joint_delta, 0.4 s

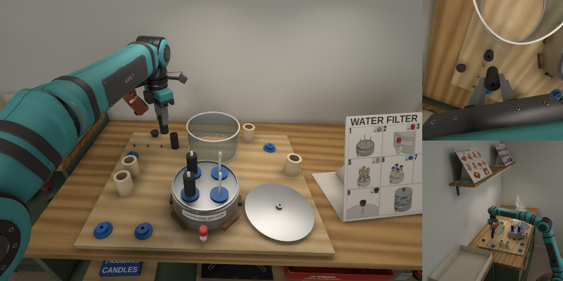R joints 25 14 76 0 89 -140, 738 -315 165, 1 0 -100, -91 -42 -1, 29. Camera 65 -326 573, 77 -19 -61, -23 -97 1

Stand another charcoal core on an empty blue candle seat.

R577448523498530424490
